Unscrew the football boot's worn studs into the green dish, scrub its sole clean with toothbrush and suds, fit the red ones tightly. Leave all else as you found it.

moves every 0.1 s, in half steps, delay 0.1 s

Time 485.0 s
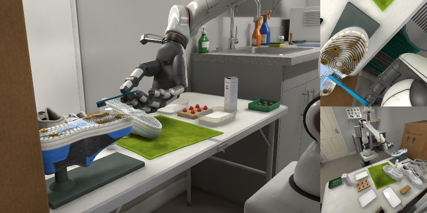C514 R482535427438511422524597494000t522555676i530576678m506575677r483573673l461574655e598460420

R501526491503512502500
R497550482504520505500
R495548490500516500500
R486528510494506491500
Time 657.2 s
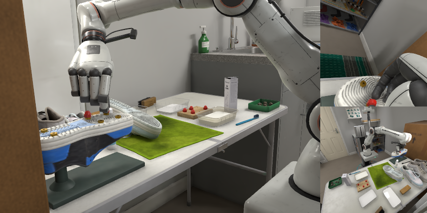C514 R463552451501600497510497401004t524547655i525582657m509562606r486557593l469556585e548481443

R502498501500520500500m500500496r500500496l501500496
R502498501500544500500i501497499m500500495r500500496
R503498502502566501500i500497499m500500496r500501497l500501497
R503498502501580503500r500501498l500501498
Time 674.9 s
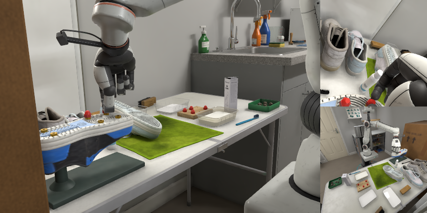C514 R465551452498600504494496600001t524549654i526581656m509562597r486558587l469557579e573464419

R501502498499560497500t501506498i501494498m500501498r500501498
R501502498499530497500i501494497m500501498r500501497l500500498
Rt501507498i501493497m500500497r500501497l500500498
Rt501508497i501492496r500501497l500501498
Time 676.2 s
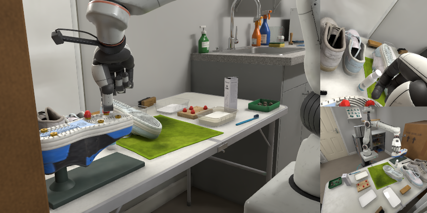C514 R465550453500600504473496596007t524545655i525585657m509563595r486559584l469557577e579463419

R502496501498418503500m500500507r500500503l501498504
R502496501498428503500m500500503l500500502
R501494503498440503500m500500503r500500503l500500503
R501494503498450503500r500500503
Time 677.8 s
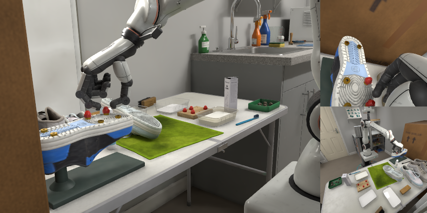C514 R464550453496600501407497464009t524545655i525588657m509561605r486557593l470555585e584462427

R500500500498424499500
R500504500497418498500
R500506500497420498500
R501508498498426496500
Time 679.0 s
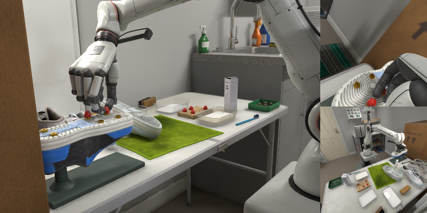C514 R463552452499600498472497404008t524545655i525588657m509561605r486557593l470555585e558473440

hold
Rt500504500i501495500
Rt500498500i500499499
Rt500501499i500497498m500501499r500500499l500500499
R503498499500502500500t501502498i501496498m500501497r500500497l500501497
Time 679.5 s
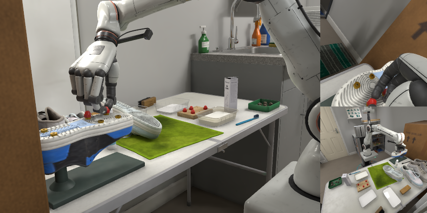C514 R463552452499600498472497404003t524548655i526583657m509561605r486557593l470555585e558473440

R503498502500526500500t501503498i501495498m500500496r500500496l501500496
R503496502500554500500m500500496r499501496l501501497
R505496503501572503500m500500497l500501497
R505498503501580503500m500500498r500501498
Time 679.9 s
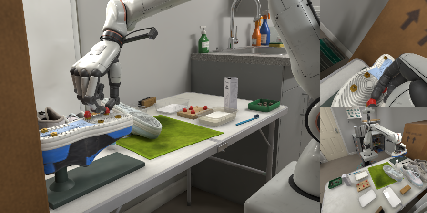C514 R463552452500600498447498415002t525549654i526582656m509562600r486558589l470556581e564470438

R505498503501580503500t500503500m500500498
R506498501502576504500t500504499m500500498r500500498l501500498
R506498501503570502500t500505499i500495498m500500497r500501498
R506498501503562502500r500501498l500501498
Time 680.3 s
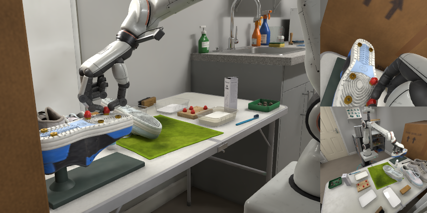C514 R463552453498600499409498458002t524549654i526582657m509562597r486558586l470557578e580463429

R504498500502554504500i501494497m500501498r500501498
R504500500503550502500i501493497m500501498l500501498
R504500500502546501500t501506498i502492496r499501498
R504500500502540501500m500500498r499501498l501500498
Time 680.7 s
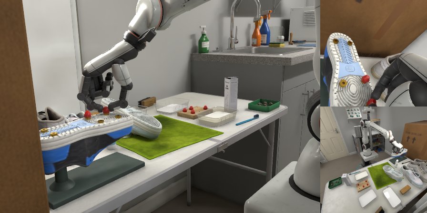C514 R464552453497600500400497498002t524549654i526582657m509563594r486559584l469558576e590461423

R504500500502536501500
R503500499502536501500t500508497i501490495m500500497r500501498l500501498
R503500499502534501500
R503500499503534499500m500501497r500501498l500501498
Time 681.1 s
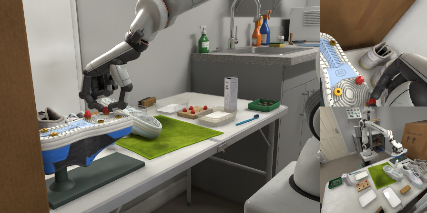C514 R464552453496600501404496529002t525550654i526582657m509563591r486561581l469559574e595460420

R503500499501536498500
R503500499500540500500
R504500500502546501500
R503500499503552499500
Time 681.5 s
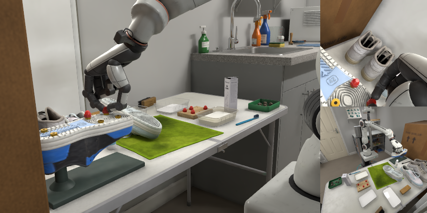C514 R464552453497600502415496552002t524550654i526582657m509564589r486561580l469559573e595460420

R503500499501562498500
R503500499501574498500
R503500499503584499500
R503500499503588499500
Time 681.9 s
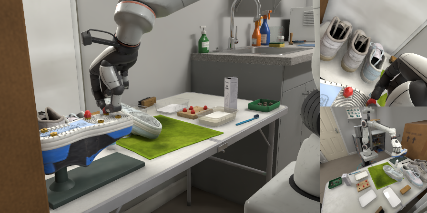C514 R465552452497600503458496591002t525549654i526581657m509564589r486561580l469559572e584461420

R503500499501584498500
R501500498499576497500
R501500498499548497500
R501500498499518497500
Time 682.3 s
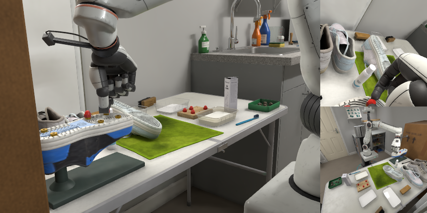C514 R465552452499600505510495599002t524549655i526581657m509564589r486561580l469559572e568466418

hold
R502500501
Rt501507497i502492496r500500499
Rt501503499i501497498
R502498501500498500500t500499500i500501500r500500501
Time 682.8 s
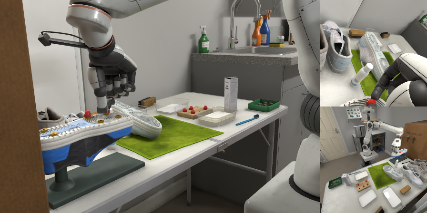C514 R465552452500600504511496599002t524549655i526581657m509564589r486561580l469559572e567466418

R501494503500474500500r500500501
R501488503498442499500t500498500i500502500
R503488502498422499500t500497500i500503500
R503494502499414502500t500495500i499505500m500500501l500500501
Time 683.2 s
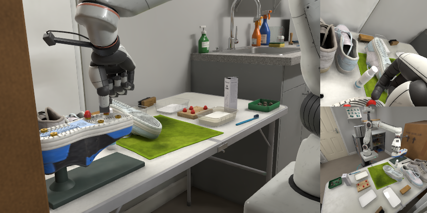C514 R464551452500600504490496599004t524548655i526582657m509564589r486561581l469559572e574464419

R502498501499414502500t500498500i499505500m500498507r500498505l501498505
R502496501498418503500m500499508r500499506l500498504
R502496501498428503500m499500509r500499504l501498507
R501496503498440503500t500501500m499500508r500500503
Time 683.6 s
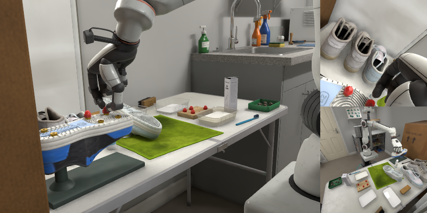C514 R464551452499600503433497574009t524544655i525588657m509562596r486559585l469557576e590461420

R501496503498450503500m500498506r500500503l500501504
R501496503500456504500m500499504r500500503l500500502
R502498501499460502500r500500503l500500502
R502498501499464502500m500501502r500500503
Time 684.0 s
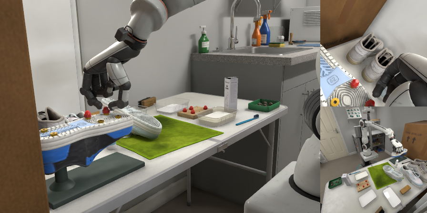C514 R464550453498600503408497538008t524545655i525589657m509561604r486559589l469557582e595460420

R499496502498464503500r500499502l501499501
R501498503497464501500r500499502l501499501
R500498500497464501500l501499501
R500498500499460502500r500499502
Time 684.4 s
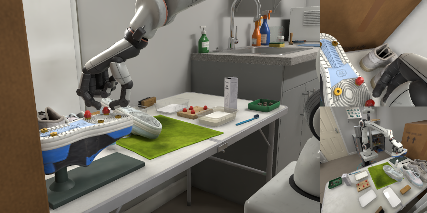C514 R464550453497600502401497515009t524545655i525589657m509562605r486558592l469556584e594460421

R500498500499456502500
R500498500497454501500
R500500500497448501500
R500504500497442501500
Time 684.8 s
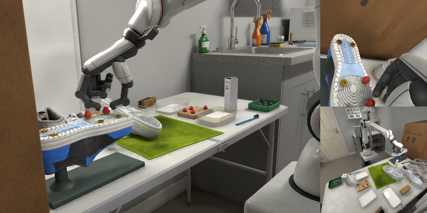C514 R464550453497600501402497479009t524545655i525589657m509562605r486557594l470555584e587461425

R500506500497440501500
R498506499498440499500
R500504500497456498500
R502502501
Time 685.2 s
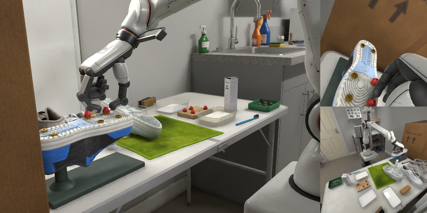C514 R463552452497600500418497442008t524545655i525588657m509562605r486557594l470555584e578463430

R504502498498496499500
hold
Ri500499500
Rt500505500i500495500
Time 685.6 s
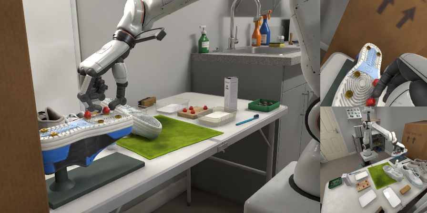C514 R463552453497600499423497436008t524545655i525588657m509562605r486557594l470555584e576464432

hold
Ri500495500
Rt500498500i500495500
Ri501495500
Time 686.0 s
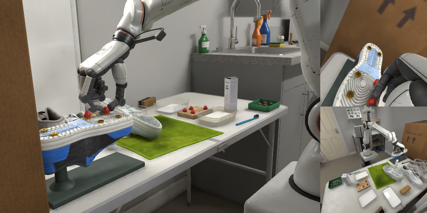C514 R463552452497600499423497436002t524549655i525583657m509562605r486557594l470555584e576464432

Rt501503498i501497498m500500499r500500499
Rm500500498r500500498l500500499
Rt501505499i501496498m500500497r500500497l500501498
Rm500500497
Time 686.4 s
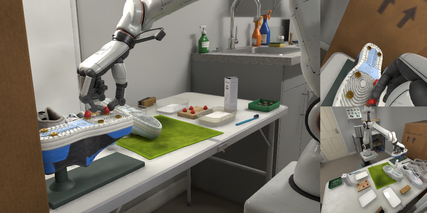C514 R463552452497600499423497436002t524549654i526582657m509562604r486557593l470555584e575464432

Rr500500498l501500498
hold
hold
R503500499500516500500
R504500500500540500500
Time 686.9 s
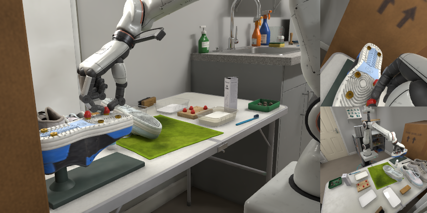C514 R463552452497600499423497436001t524549655i526581657m509562602r486557590l470556581e576464432

R504498500500556500500
R506500501502562501500
R506500501502560501500
R506500501502554501500
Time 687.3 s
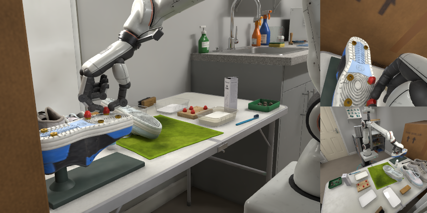C514 R463552453498600499405498468001t524549655i526581657m509562602r486557590l470556581e585462426

R504500500503546502500
R504500500503544502500t501504498i500494497m500500499r499501499
R504500500502540501500
R504500500502538501500t502505498i501493497m500500498r500501499l500501499
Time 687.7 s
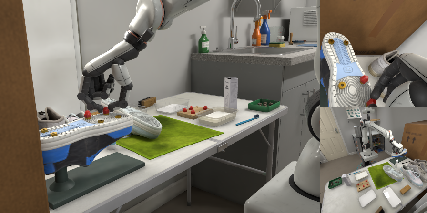C514 R464552453497600500400497508001t523550654i526582657m509562601r486558590l470556581e593460421

R504500500502536501500
R504500500502536501500t503507497i502492496r500500499
R504500500503536499500
R504500500503534499500t503508497i501491495m500500499r500500498l501500499
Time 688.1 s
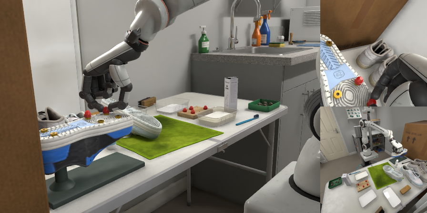C514 R464552453496600501405496532001t523549654i526582657m509562600r486558589l470557580e595460420

R504500500502524501500
R503500502500512500500t504510496i501490495m500500499
hold
Rt505511495i502489494m500500499l500500499
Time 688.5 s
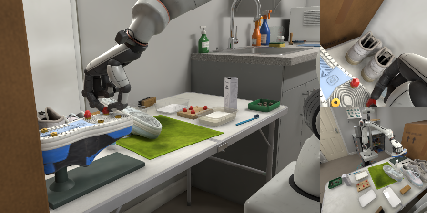C514 R464552453497600502412496548002t522549655i526582657m509562599r486558587l470557579e595460420

Rt504511495r499501499
Rt502505498i501495498
Rt499500500i499500500m500500501r500500501l500500501
Rt500499500i500501500
Rt500498500i500502500
Rt500497500i500503500l501500500
Rt500496500i499504500
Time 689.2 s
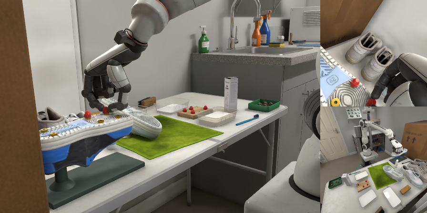C514 R464552453497600502412496548004t522548655i526583657m509562599r486558588l469557579e595460420

Ri499504500
Ri499504500m500500501l500500501
Rt501500500i499502500m500500504r500500503l500500502
Rt502501500m500500505l501499503
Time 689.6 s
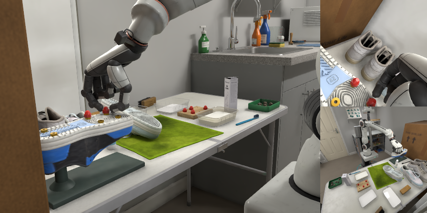C514 R464552453497600502412496548010t522544655i525588657m509562599r486558588l469557580e595460420

R501496498500492500500i500499500r500500503l501499504
R501494498500478500500m499500503r500500503l500500502
R502496501500468500500r500499502l500500502
R501498503500466500500r500499502
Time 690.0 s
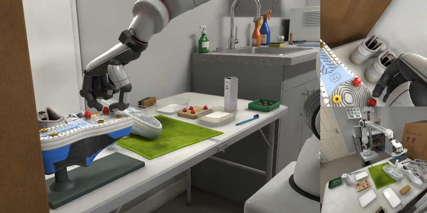C514 R464551453497600502408497538008t524545655i525588657m509562604r486558593l470556584e595460420

R501500503499466502500
R499500502499468502500
R500500500499478502500
hold
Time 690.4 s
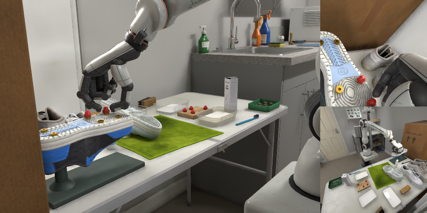C514 R464552453497600502401497515008t524545655i525588657m509561605r486557594l470556585e594460421

hold
hold
R502498501500494500500t500503500i500496500
R500498500500490500500t500505500i500495500
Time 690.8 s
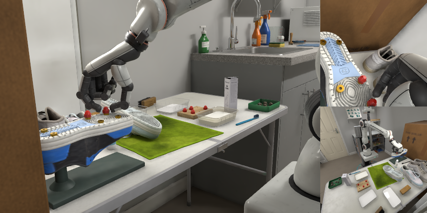C514 R464552453497600502401496513008t524545655i525588657m509561605r486557594l470556585e594460421

Ri500494500
Rt500503500i501494499
Rt500498500i501494499
Ri500498500
